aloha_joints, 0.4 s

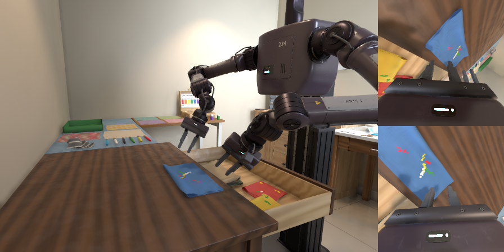R joints 70 39 -96 108 -58 -47 -92, 500 -99 210, 51 4 -86, 74 -53 41, 33. L joints 12 51 -32 108 -54 -12 152, 446 122 194, 26 -61 -75, 62 -49 62, 33. Torso joints 744. Base. Camera 810 696 451, -38 -91 -17, -92 38 0
[0.213, 0.883, -0.550, 1.878, -0.950, -0.207, 2.648, 0.30, 1.230, 0.678, -1.670, 1.889, -1.015, -0.812, -1.598, 0.30, 0.744, 0.000, 0.000, 0.000]

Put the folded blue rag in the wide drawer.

[0.312, 0.839, -0.646, 1.929, -1.011, -0.407, 2.602, 0.30, 1.215, 0.540, -1.568, 1.732, -1.230, -0.732, -1.313, 0.30, 0.744, 0.000, 0.000, 0.000]
